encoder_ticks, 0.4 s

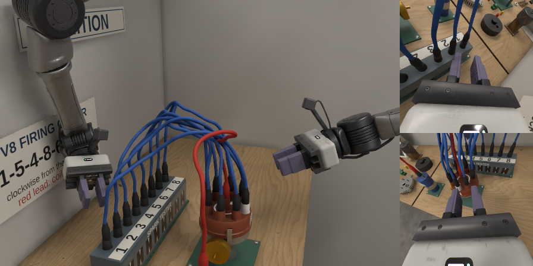R joints -19 39 -80 105 86 -22 73, -105 -15 215, -33 88 -35, 94 34 -2, 22. L joints -56 32 -3 79 66 -84 20, -234 366 149, -71 -55 -44, -66 74 14, 22. Torso joints 680. Base. Camera -857 -17 560, 91 22 -35, 24 -97 0
1836,2494,1143,3245,3027,1800,2876,22,1406,2407,2010,2944,2796,1092,2278,22,680,0,0,2048

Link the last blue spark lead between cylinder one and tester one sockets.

1837,2502,1251,3339,2636,1664,3295,59,1391,2405,2087,3093,2750,1141,2485,59,680,0,0,2048
